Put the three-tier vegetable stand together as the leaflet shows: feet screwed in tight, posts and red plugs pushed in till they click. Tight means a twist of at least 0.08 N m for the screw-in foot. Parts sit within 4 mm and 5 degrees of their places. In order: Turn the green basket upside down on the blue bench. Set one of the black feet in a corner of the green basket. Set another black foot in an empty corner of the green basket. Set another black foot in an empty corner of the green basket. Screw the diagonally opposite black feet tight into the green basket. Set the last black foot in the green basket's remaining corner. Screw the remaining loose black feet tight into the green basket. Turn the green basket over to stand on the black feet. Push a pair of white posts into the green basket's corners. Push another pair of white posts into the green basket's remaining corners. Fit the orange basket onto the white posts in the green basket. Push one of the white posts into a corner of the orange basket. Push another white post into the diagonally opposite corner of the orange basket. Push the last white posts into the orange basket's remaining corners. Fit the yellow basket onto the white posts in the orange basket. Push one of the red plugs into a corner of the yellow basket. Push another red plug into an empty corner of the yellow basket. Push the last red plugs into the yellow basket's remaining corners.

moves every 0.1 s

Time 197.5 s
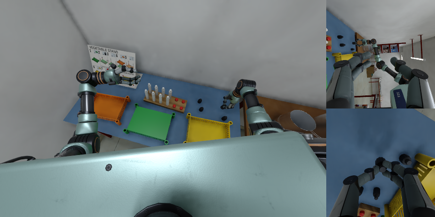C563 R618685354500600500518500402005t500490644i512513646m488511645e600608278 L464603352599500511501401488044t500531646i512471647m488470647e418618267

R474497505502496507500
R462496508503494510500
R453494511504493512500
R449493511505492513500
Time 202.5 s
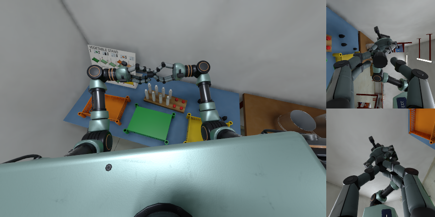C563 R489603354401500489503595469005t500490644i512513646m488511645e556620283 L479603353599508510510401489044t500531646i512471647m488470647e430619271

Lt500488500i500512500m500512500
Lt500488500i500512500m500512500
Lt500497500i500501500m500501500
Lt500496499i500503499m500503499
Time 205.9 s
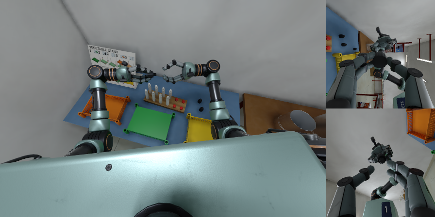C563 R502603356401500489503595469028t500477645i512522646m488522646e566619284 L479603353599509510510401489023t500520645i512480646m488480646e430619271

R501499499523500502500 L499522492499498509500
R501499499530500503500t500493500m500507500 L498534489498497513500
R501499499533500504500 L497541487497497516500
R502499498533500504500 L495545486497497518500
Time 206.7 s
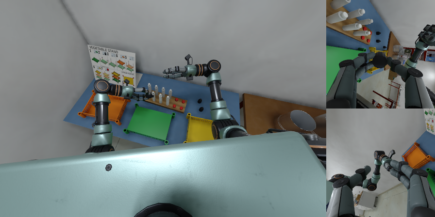C563 R503603356401500489494583556044t500469645i512530647m488530647e567619284 L474638343584552516553415499023t500520645i512480646m488480646e433625256

R501499499534500504500 L482541478495497520500
R501499499532500504500 L480537477496497520500
R502499499533500504500 L477536475496496521500
R502499499534500504500 L475532473495496521500
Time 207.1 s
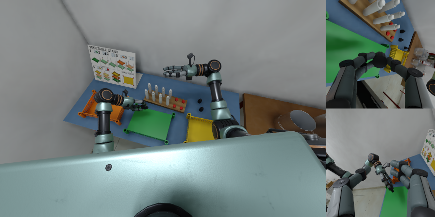C563 R504603356401500489490545588044t500469645i512530647m488530647e568619285 L464656333563576516576435508023t500520645i512480646m488480646e436627246

R501499499533500504500 L473529472495496520500
R501499499533500504500 L471527470494496520500
R501499499533500503500 L470523469494497520500
R501499499533500503500 L468519467494497521500
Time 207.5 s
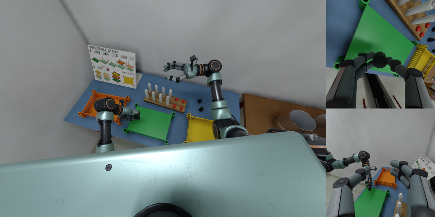C563 R504603356401500488488497599044t500469645i512530647m488530647e568618285 L451668320537592512591461517023t500520645i512480646m488480646e438628235

R501499499533500504500 L468515467494496521500
R502499498534500504500 L468511467494496520500
R502499498533500504500 L471507469494496518500
R501499499533500504500 L477505475495497514500
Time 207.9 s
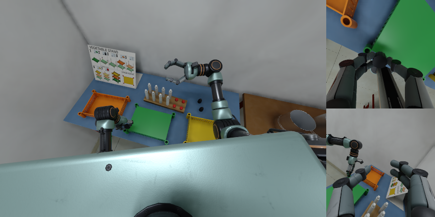C563 R505603356401500488490449585044t500469645i512530647m488530647e569618285 L437674306508600505596491525023t500520645i512480646m488480646e441628225

R501499500533500503500 L484503482497498510500
R501499500533500503500 L491501491
R501499499533500504500 L497500496499500502500
R502499499534500504500
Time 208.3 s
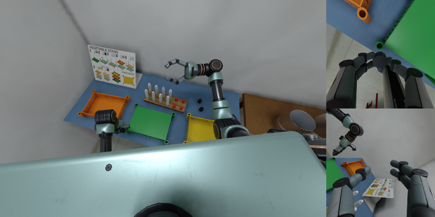C563 R505603356401500488494414550044t500469645i512530647m488530647e569618285 L432675301499600502596501526023t500520645i512480646m488480646e442627222

R502499499533500504500
R502499498534500504500
R501499498533500503500
R501499499533500503500
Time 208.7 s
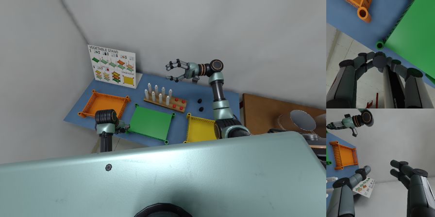C563 R506603356401500488500400503044t500469645i512530647m488530647e570618285 L432675301499600501596501526023t500520645i512480646m488480646e442627222

R501499499532500504500
R501499499527500503500
R501499499523500503500
R500499499514500502500
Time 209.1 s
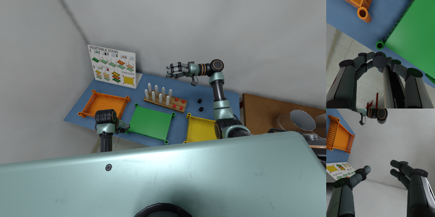C563 R507603356401500488505408461044t500469645i512530647m488530647e570618285 L432675301499600501596501526023t500520645i512480646m488480646e442627222

hold
R500499498501500500500
hold
hold
hold
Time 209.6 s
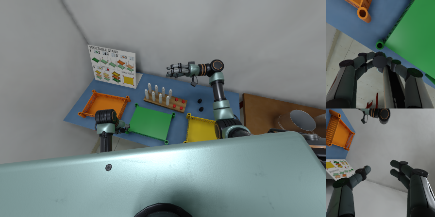C563 R507603356401500488505410457044t500469645i512530647m488530647e570618285 L432675301499600501596501526023t500520645i512480646m488480646e442627222

L497503508
L495506515
L496509511
L498510503
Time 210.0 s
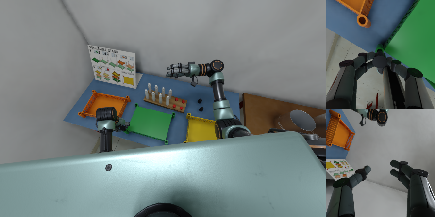C563 R507603356401500488505410457044t500469645i512530647m488530647e570618285 L431677306499600501596501526023t500520645i512480646m488480646e440628227

L499509499
R500498498 L500508498
L500509498
L500510499
